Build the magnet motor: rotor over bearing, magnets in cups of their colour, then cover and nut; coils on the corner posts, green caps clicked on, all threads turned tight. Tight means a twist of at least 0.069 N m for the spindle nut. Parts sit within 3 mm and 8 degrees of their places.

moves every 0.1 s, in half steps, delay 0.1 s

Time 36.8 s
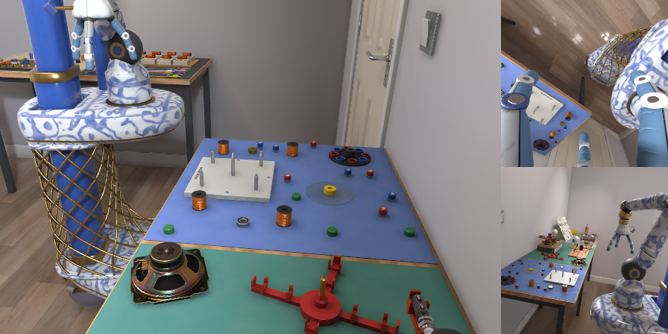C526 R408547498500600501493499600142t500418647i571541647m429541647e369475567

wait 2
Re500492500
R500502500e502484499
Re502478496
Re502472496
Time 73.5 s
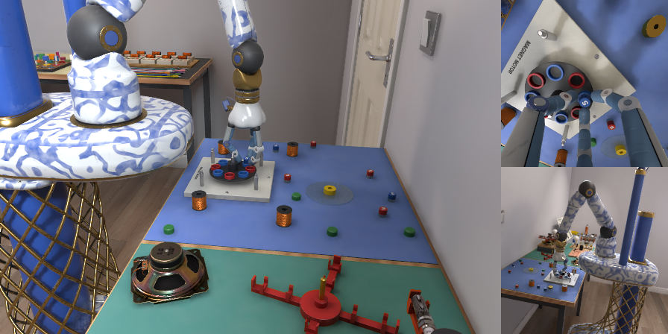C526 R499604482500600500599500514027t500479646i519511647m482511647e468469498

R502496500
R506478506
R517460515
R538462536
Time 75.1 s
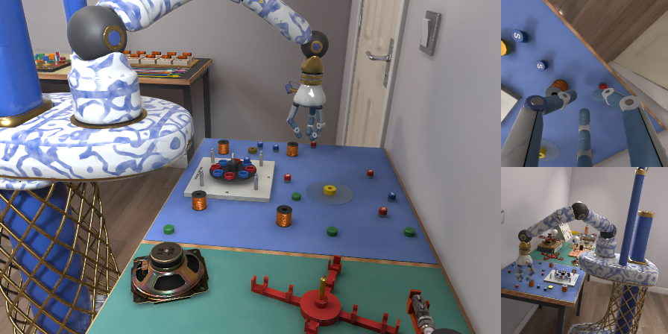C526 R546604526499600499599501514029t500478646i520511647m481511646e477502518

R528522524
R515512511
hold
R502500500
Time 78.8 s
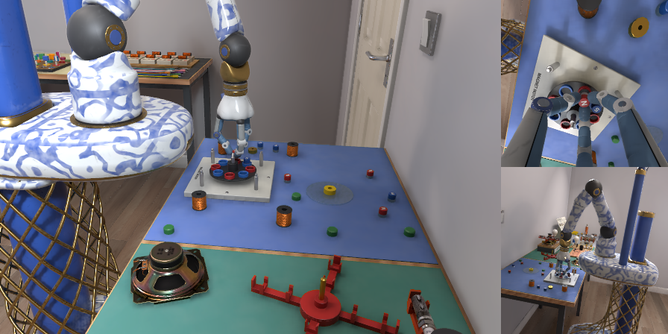C526 R492601486500600500599500483013t500485646i512507647m488507646e460467503

R502504500502500504500
R502508500506500504500
R500510500
R500512500
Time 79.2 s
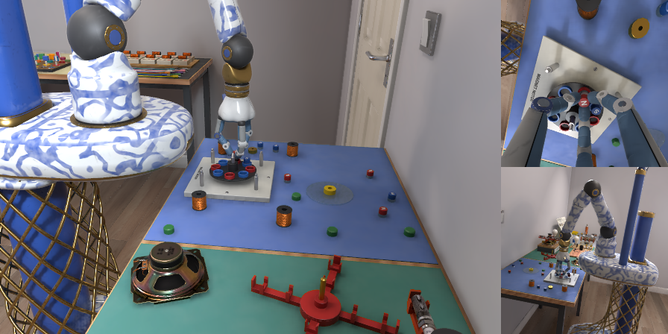C526 R493603487498600502599502483013t500485646i512507647m488506646e463468502

R500510500
R500506500
R500504500
hold
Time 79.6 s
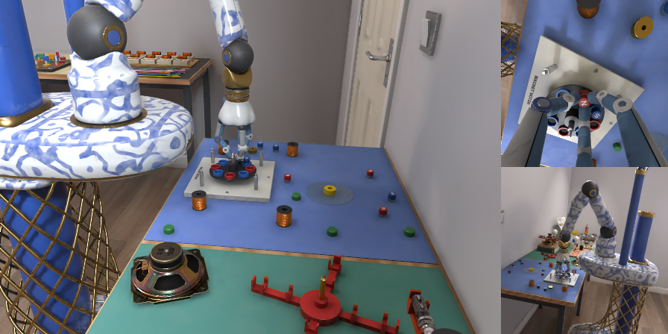C526 R493605487498600502599502483013t500485646i512507647m488506646e464469502

hold
hold
Rt500504498i496496497m504498498
Rt500499500i499500500m501500500
Ri501500500m499500500
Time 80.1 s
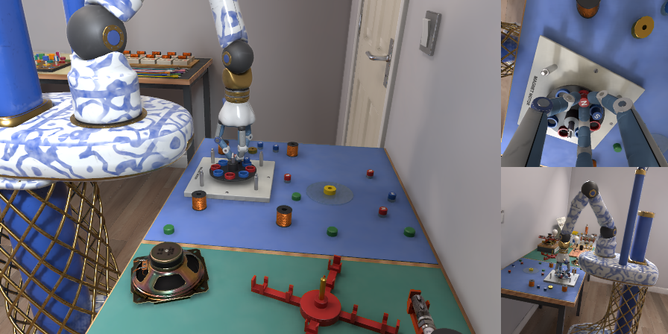C526 R493605487498600502599502483013t500484646i513507647m488507646e465469502

Rt500499500i501501500m498501500
Rt500498500i502501500m498501500
Rt500497500i502501500m497502500
Rt500494500i506503500m494503500
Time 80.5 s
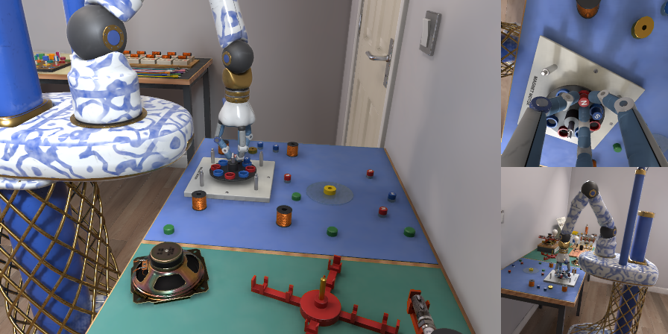C526 R493605487498600503599502483018t500482647i515508647m486508646e464469502

Rt500496500m495503500
Ri504503500
Rm498502500
R506486500498500500500
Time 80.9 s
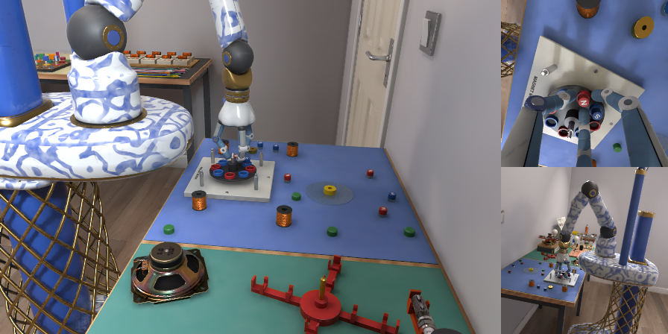C526 R493605487498600503599502483028t500478647i520511647m481510646e464469502

R516464499496500496500
R540458499
R574468497498500498500
R600484494e527532518
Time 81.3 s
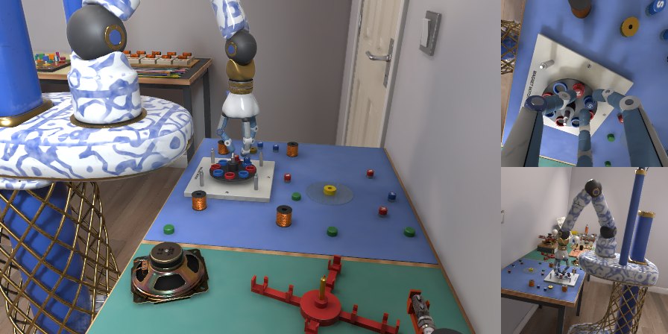C526 R499598486500600501599500483029t500478647i520511647m481511646e461468504

R608498493e547546517
R606508495e557552508
R606514495e560554502
R606518493e562558496
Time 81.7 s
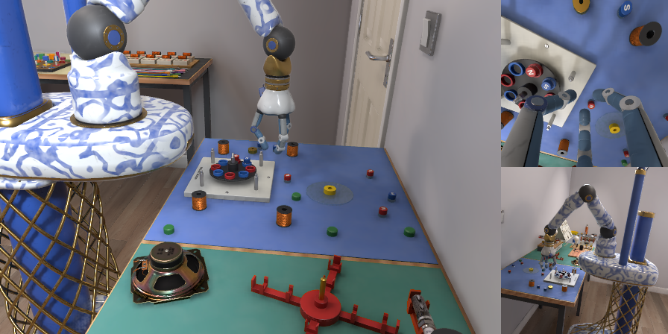C526 R523597485499600499599501483029t500478647i520511647m481511646e472479506

R606518493502500498500e561560490
R606516495e561562484
R606516495502500498500e561564478
R606518495e560568470
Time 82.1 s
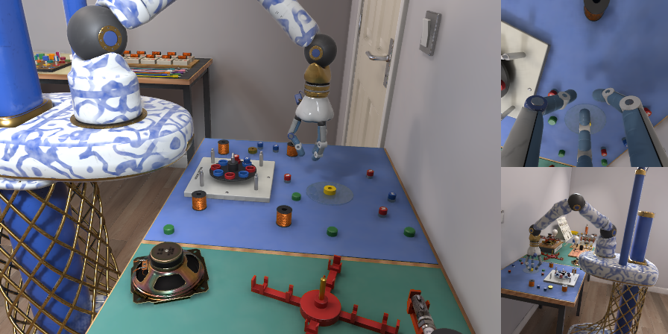C526 R546601483499600499599501483029t500478647i520511647m481511646e486493503

R608518495e560574462
R604518495504500498500e555576454
R596516496e551578449
R578514495
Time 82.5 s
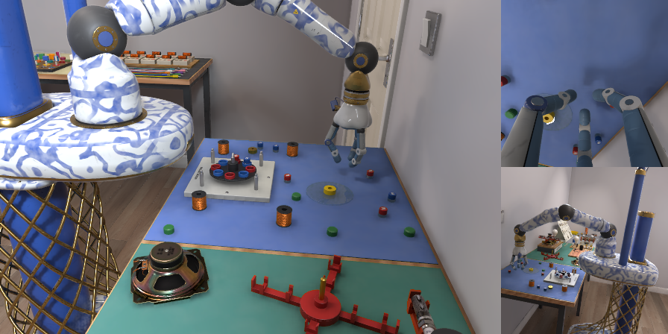C526 R569604482499600499599501483029t500478647i520511647m481511646e499511494

R560514496
R538510500
hold
R502500500
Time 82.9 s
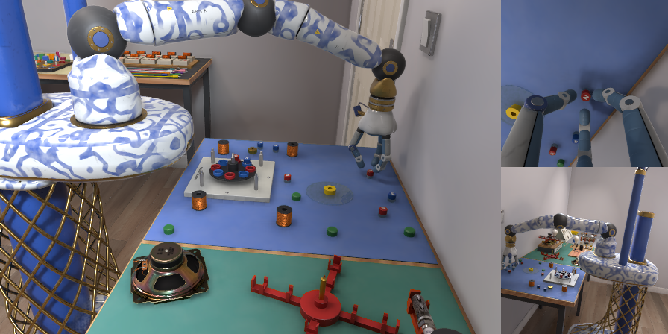C526 R580607482499600499599501484029t500478647i520511647m481511646e504520486

hold
hold
R500514500t500505500i495497499m503498500
R498524498
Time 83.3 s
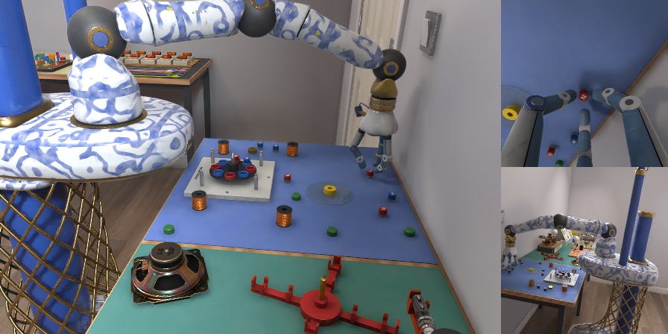C526 R580607482500600500599500484029t500478647i520511647m481511646e504521486

R498520498t500505500i495497500m504498500
R500510500t500505500i496498500m504498500
Rt500505500i496498500m504498500
Rt500505500i495497500m504498500
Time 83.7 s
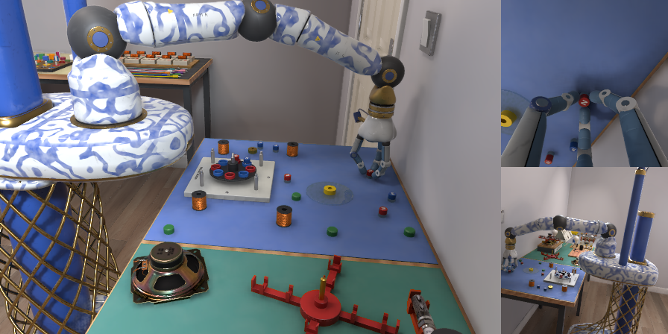C526 R580611481500600500599500483018t500484647i514508647m485509646e504523486

Ri498499500m504497500
Rt500503498i497498498m502498498
Rt500507496i492495494m508495495
R496498498500502500500t500511494i487492491m512493492
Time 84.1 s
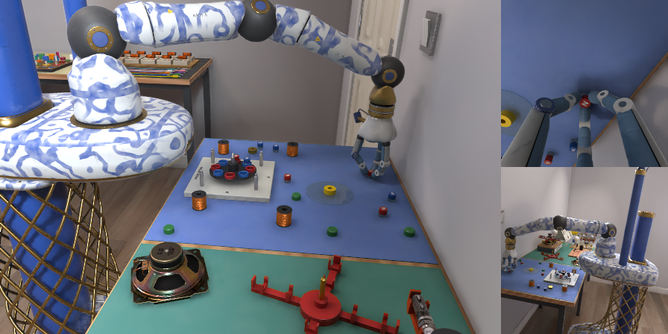C526 R580611481500600500599500484014t500486647i513508647m486508647e504522486

R478490497500506500500t500508496i491494495m509495495
R454482497500512500500
R426480495500514500500i491494496m509495496
R405480492498514500500t500509496i489493495m510494495e452418557
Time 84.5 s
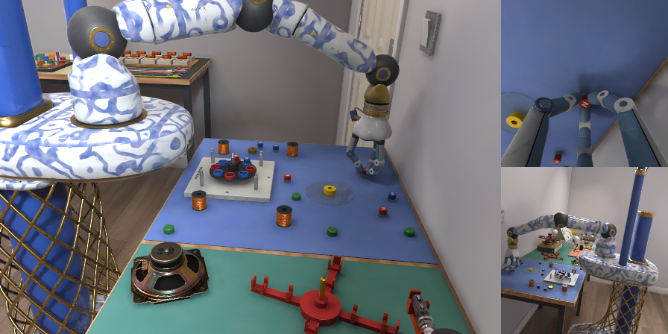C526 R573608481500600500597500477013t500487646i512507646m487508646e499510493

R395480491498514500500t500510495i488493493m511493494e447422551
R393480489498514502500i487492492m512492493e446426540
R393482489498514502500e450432527
R395482489498514502500i488493493e449438521
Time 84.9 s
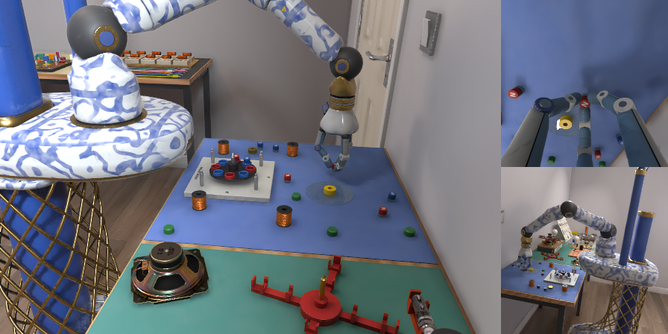C526 R550605479501600500594499467012t500487646i512507646m487508646e487493502

R395482491498514502500
R397482491498514502500
R395484489498514502500
R397484489498516502500e450450501
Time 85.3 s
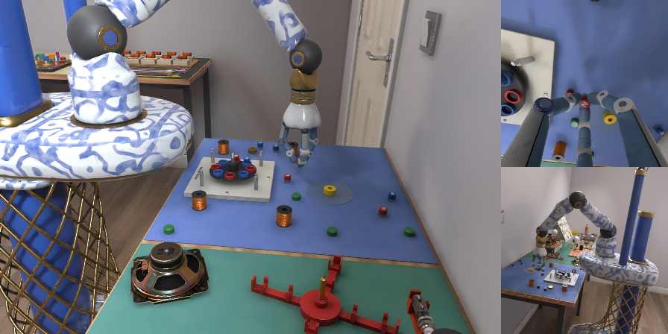C526 R527601477501600500590499457012t500487646i512507646m487508646e476479504

R403488490500516502500e456458501
R413494492500514502500
R435504492498514502500
R456510495498514502500
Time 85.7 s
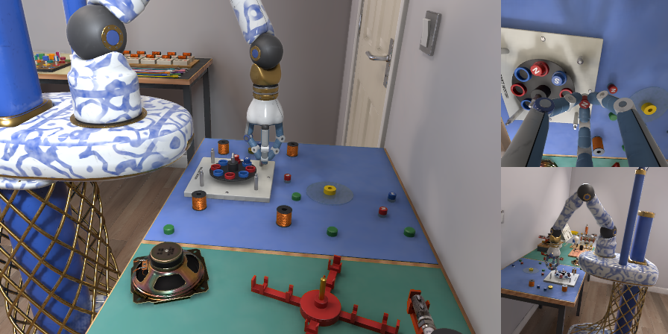C526 R506600475501600500585499447012t500487646i512507646m487508646e468471502

R478506497
hold
R500500500
hold
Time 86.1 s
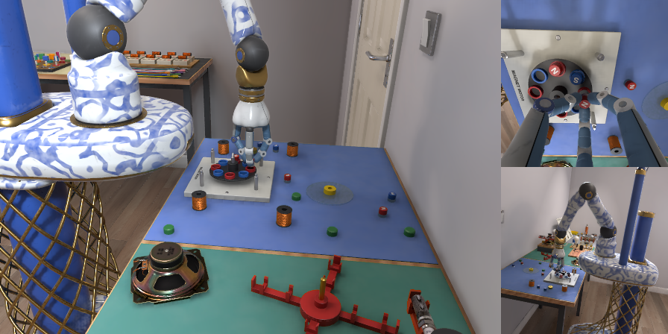C526 R502601474500600500582500443012t500487646i512507646m487508646e468471502

hold
R500504502
R500508502
R500510502
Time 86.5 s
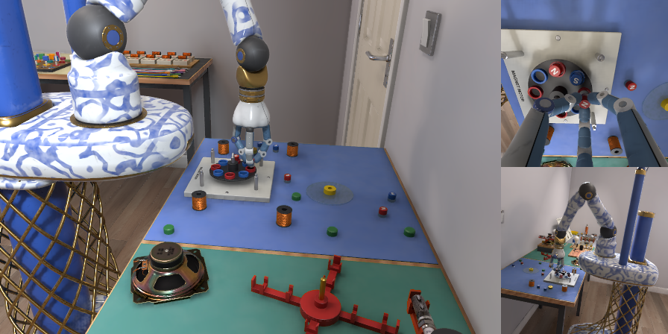C526 R502602475500600500582500443012t500487646i512507646m487508646e468472503

R500510500
R498508500
R498506500
R500504500
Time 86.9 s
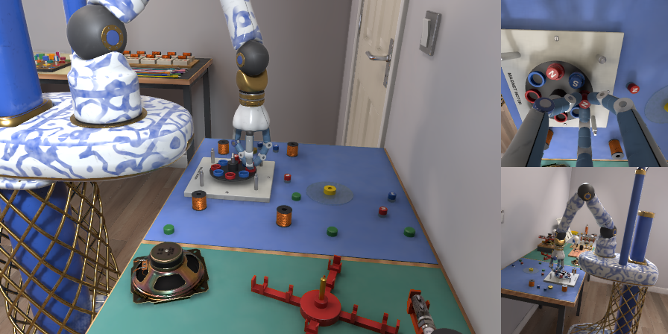C526 R502604475500600500582500443012t500487646i512507646m487508646e470473503

hold
hold
Rt500508496i491494495m509494495
Rt500503499i497498499m503498499
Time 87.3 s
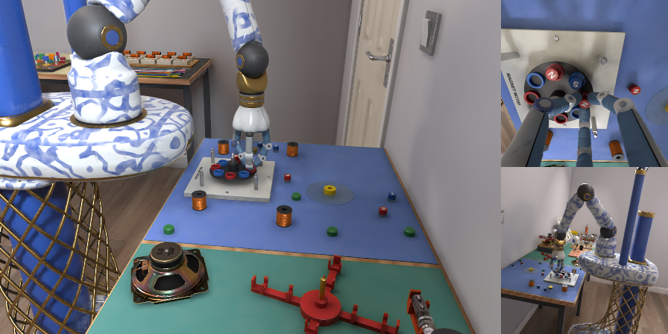C526 R502604475500600500582500443012t500487646i512507646m487508646e470473503

Rt500499500i501500500m499500500
Rt500499500i501501500m499501500
Rt500498500i501501500m498501500
Rt500498500i502501500
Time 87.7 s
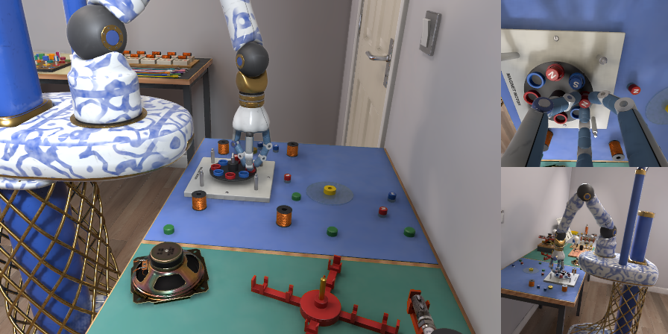C526 R502604475500600500582500443016t500485647i514508647m485509646e470473503

Rt500493500i505503500m495503500
Ri505503500
Rm497502500
Ri503501500
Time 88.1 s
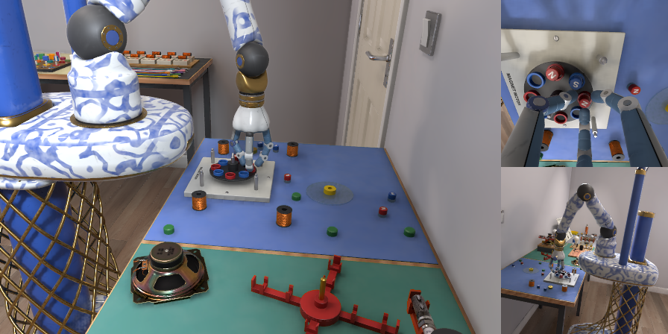C526 R502604475500600500582500443027t500478647i518511646m481511646e470473503

R502496498m499500500
R514482495500496500500
R532468492500494498500
R559474484500492498500
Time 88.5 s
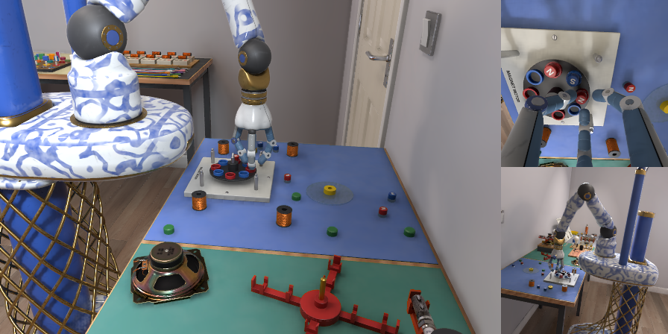C526 R505600474501600500584499445029t500478647i520511646m480511646e469472502

R585486477500490500500e534528498
R598498472500492500500e548542495
R598506472500492498500e555546488
R596510472502490498500e557548482
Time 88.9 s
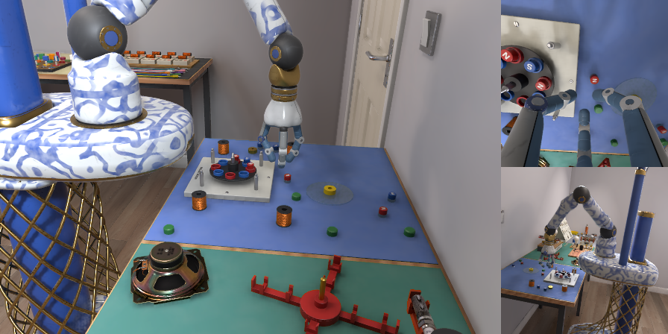C526 R526599468500600499587499451029t500478647i520511646m480511646e478480501

R599512474502490498500
R599512474500492498500
R598512472500492498500
R598512472502492496500
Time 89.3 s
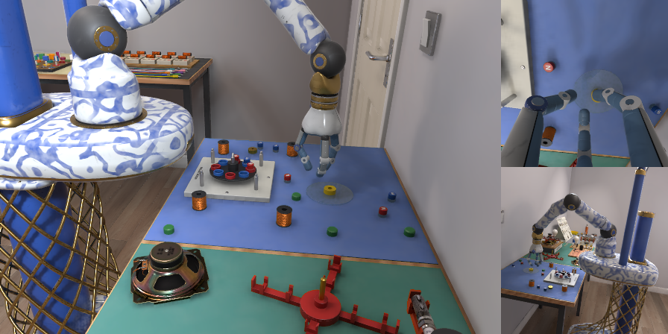C526 R548601462500600499590499457029t500478647i520511646m480511646e491492495

R599512474502490496500e548558461
R599512474502490496500e547566457
R599514474502492496500e545570447
R591514476502492496500
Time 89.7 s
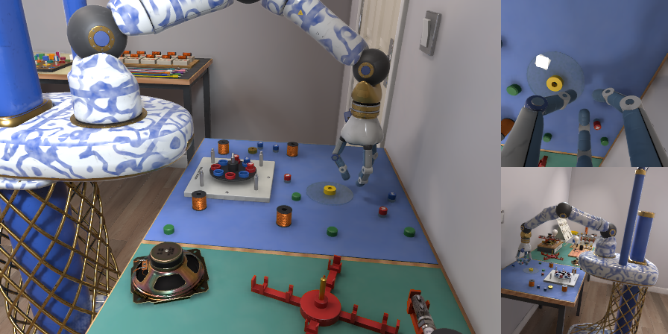C526 R569604456501600499593499464029t500478647i520511646m480511646e502507484

R583512479502492496500
R565510484502492496500
R545510489502492498500
R524506494502494498500
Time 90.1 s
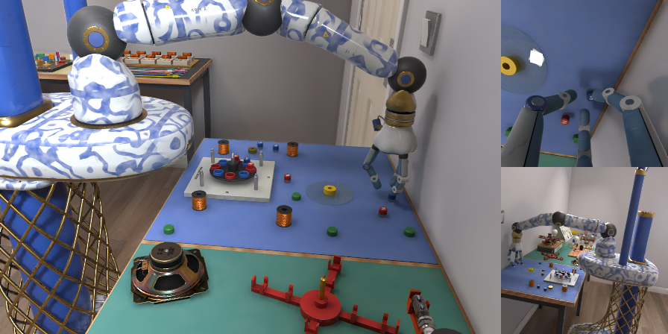C526 R584606452502600499595498470029t500478647i520511646m480511646e508520471

hold
hold
R500498502500500498500
hold
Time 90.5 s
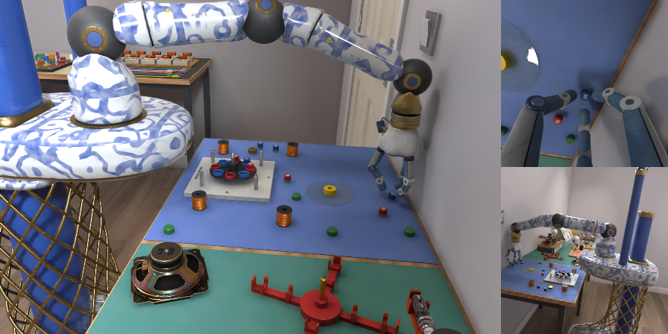C526 R585606451503600500596497471029t500478647i520511646m480511646e508521471

hold
R502514500t500503500i498499500m502499500
R504526502t500505500i496498500m504498500
R502522502t500505500i496498500
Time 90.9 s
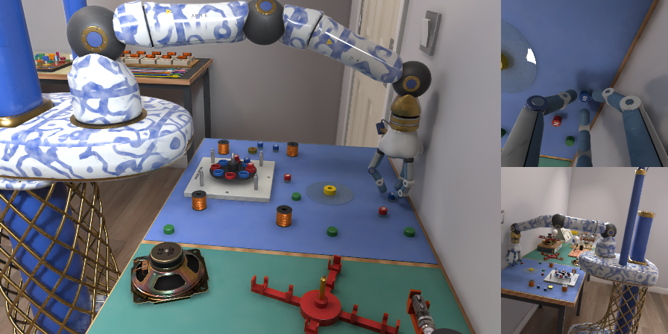C526 R585609452503600500596497471026t500480647i518510647m481510646e508523470

R500510500t500505500i496498500m504498500
R500502500t500505500i496498500m504498500
Rt500505500i496498500m504498500
Rt500505500i496498500m504498500
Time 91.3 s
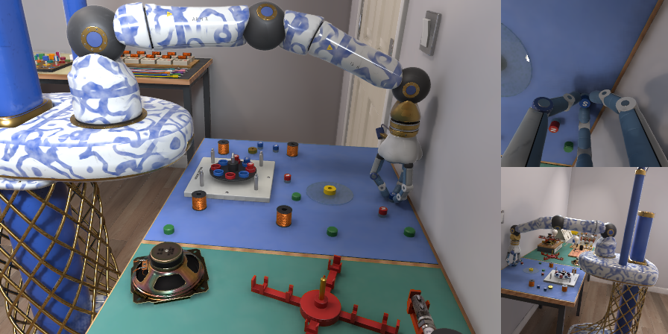C526 R585611452503600500596497471016t500486647i514508647m486508647e508524469

Rt500501500i499500500m501500500
Rt500504497i494497497m505497497
R496498500500498500500t500508495i489493493m511493493
R480488501500488500500t500511494i486491492m514491492
R458476507500478500500i487492492m513492493
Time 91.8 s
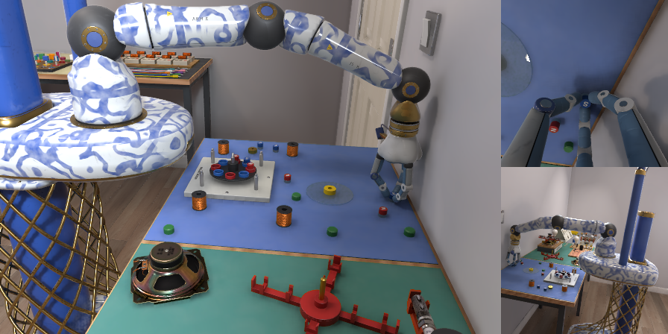C526 R584610452503600500596497472012t500487646i513507646m487508646e508521472

R431472512500472500500e472416562
R409476516498470500500
R397480517498470502500
R395484517498472502500
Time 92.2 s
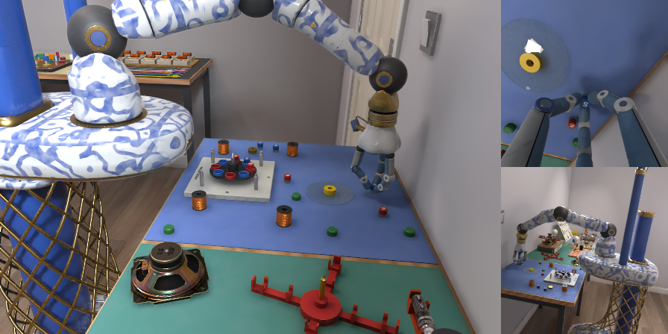C526 R568605455504600501600496493012t500488646i513507646m487507646e500501484

R397486519498472502500
R397486519498470502500e455432521
R397486517498470502500e453436515
R397486517500472504500e454438507
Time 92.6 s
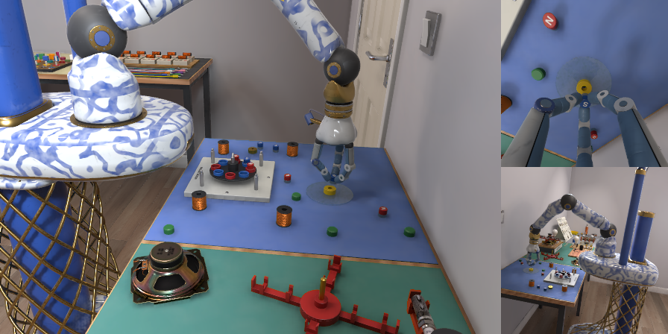C526 R545603459504600501599496516012t500488646i513507646m487507646e490484488

R397488519500472504500
R397488519498472502500
R399488517498472502500
R399490517500470502500
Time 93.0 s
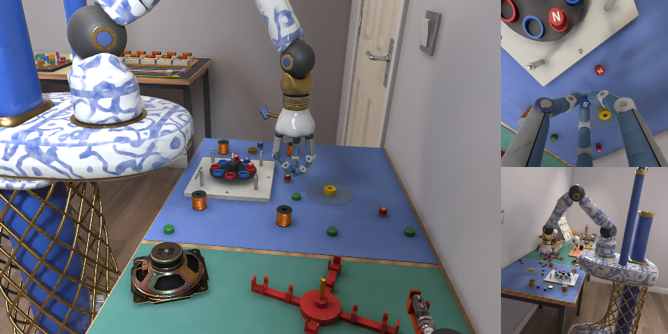C526 R522600463503600501593496537012t500488646i513507646m487507646e479470486

R405494516500470502500e461458482
R415498514500472502500
R437506512500472504500
R458512507500474504500
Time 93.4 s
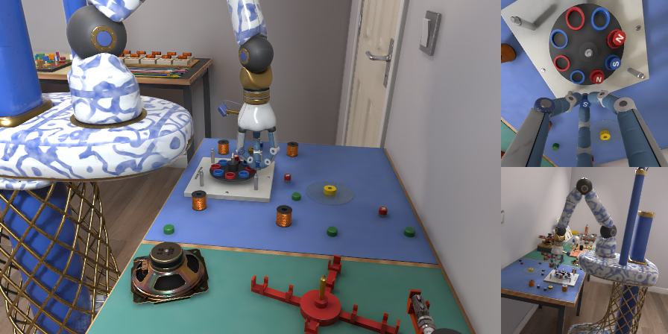C526 R502600466503600502582496557012t500488646i513507646m487507646e473463481

R478508503500484502500
hold
hold
hold
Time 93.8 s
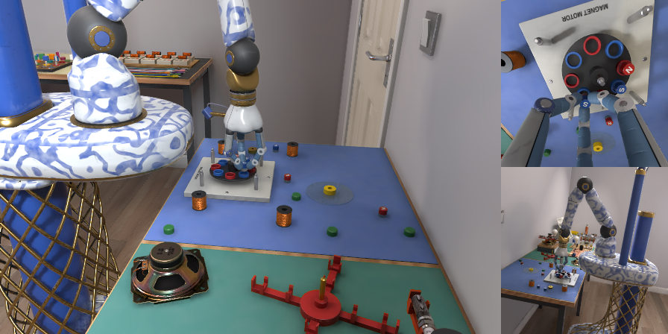C526 R498601467502600502576497565012t500488646i513507646m487507646e473462479

R500504498
R498508496
R498510498
R500510500
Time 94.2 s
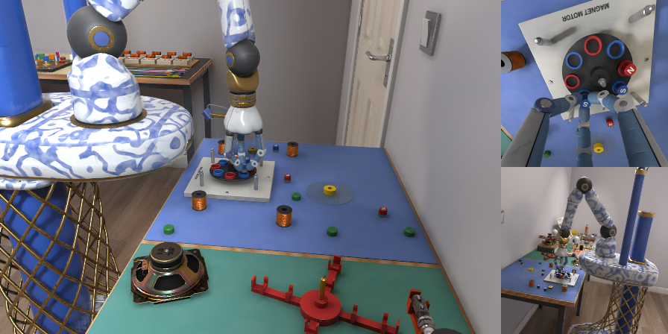C526 R498602467502600502576497565012t500488646i513507646m487507646e475463478

R500508500
R500506498
R500504500
hold
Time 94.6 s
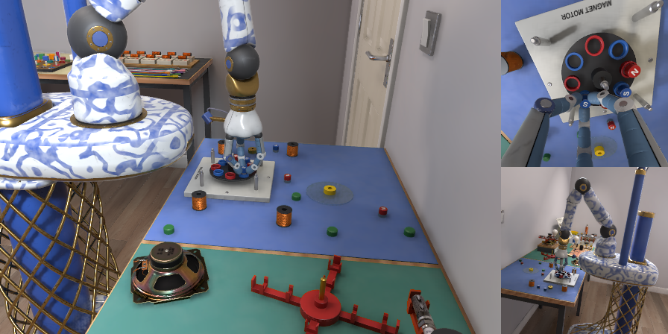C526 R498604467502600502576497564012t500488646i513507646m487507646e476464476

R500500500
hold
Rt500508497i490495495m510495495
Rt500503499i497498499m503498499
Rt500499500i501500500m499500500
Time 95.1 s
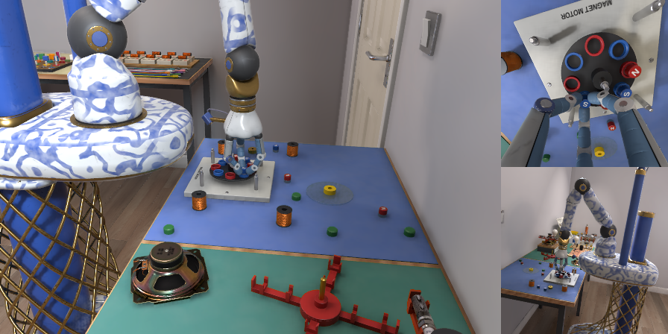C526 R498604467502600502576497565013t500487647i513507646m487507646e477464476

Rt500499500i501501500m499501500
Rt500498499i501501499m499501499
Rt500498499i502501499m498501499
Rt500493500i505503500m495503500
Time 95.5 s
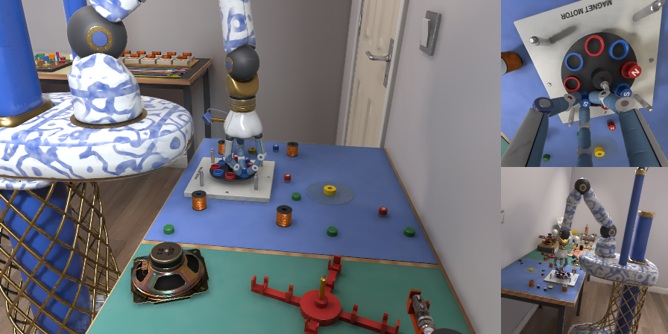C526 R498604467502600502576497565017t500485646i515508646m485509646e477464476

Rt500493500i505503500m495503500
Ri504502501m497502501
Rt500497500
R502496500
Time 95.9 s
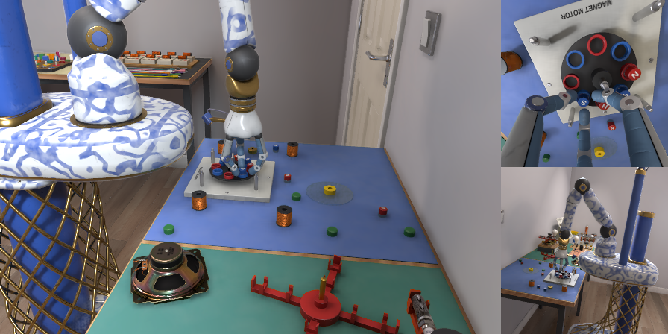C526 R498604467502600502576497565028t500478646i519511646m481511646e476464476

R510478497498500502500
R521460491496502502500
R551462481496504502500
R580474469498504500500
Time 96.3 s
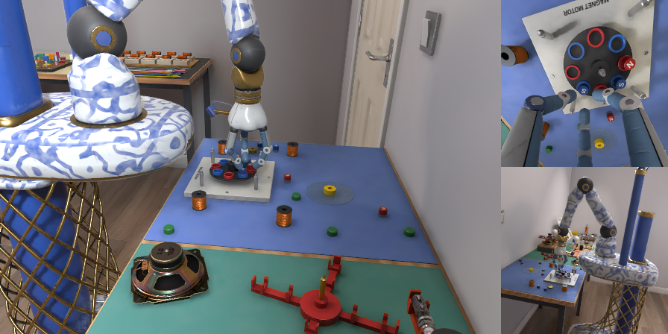C526 R503597464500600501577500563029t500478646i520511647m481511647e472463483

R594492462498504500500e535532510
R594506462500504500500e550544505
R592512464500504500500e554548495
R594516460500504498500e555550486
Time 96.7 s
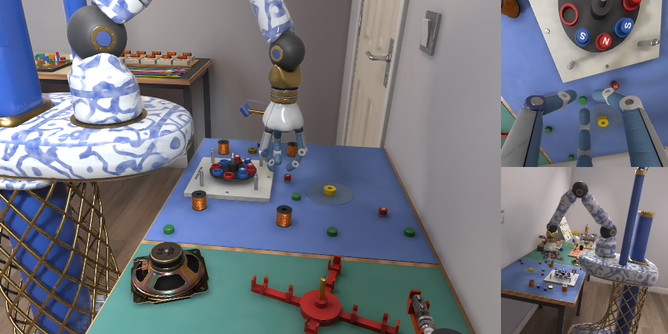C526 R524597456499600500579501561029t500478646i520511647m481511647e482472484

R594516460500504498500e553554483
R594516462502504498500e551556481
R594518464502504498500
R594518462
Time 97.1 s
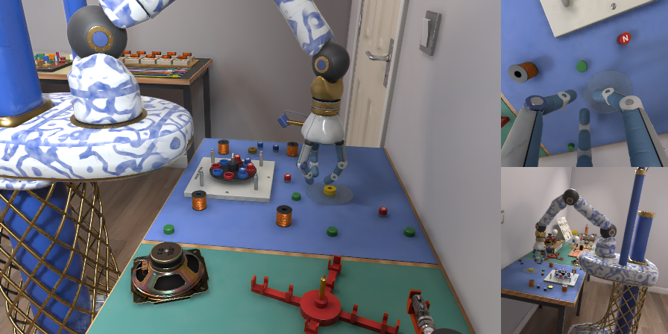C526 R545601447499600500581501558029t500478646i520511647m481511647e494486479

R594518462500504496500
R592518464
R586518466502504498500
R578518469502504498500
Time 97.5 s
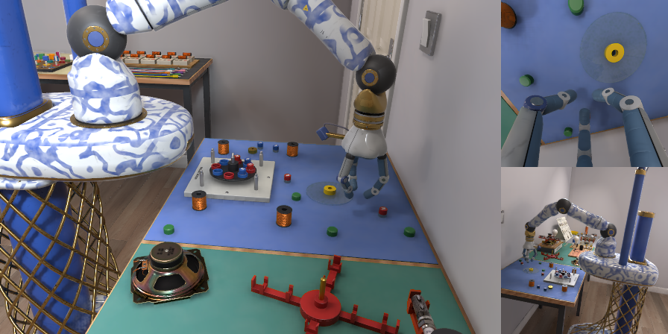C526 R565604439498600500583502556029t500478646i520511647m481511647e504501470

R561516476502504496500
R543512485502504496500
R524506492
hold
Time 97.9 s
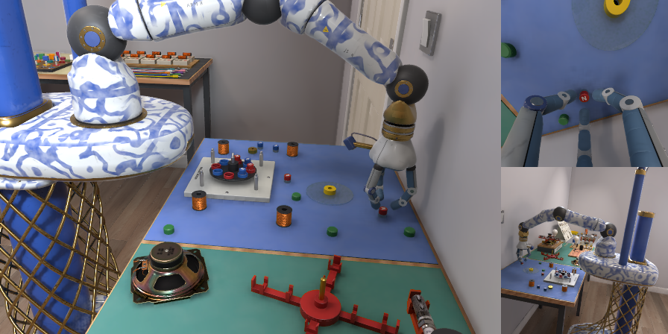C526 R575607435499600500584501554029t500478646i520511647m481511647e507512463

hold
hold
hold
R498512500t500502500i497499500m503499500e504512504
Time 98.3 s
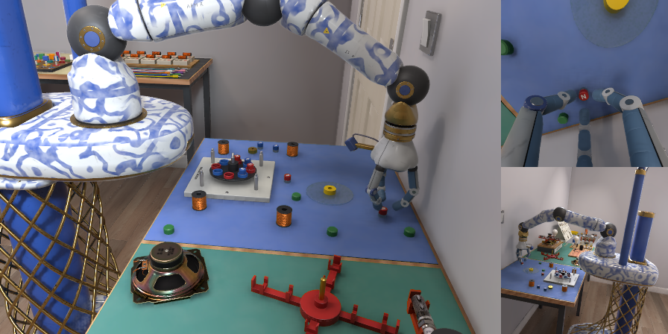C526 R575607435500600500584500554029t500478646i520511647m481511647e507511463

R498524498t500504500i495498500m504497500
R498520500m504497500
R498512498t500504501i495497500m505497500
Rt500504501i495497500m505497500
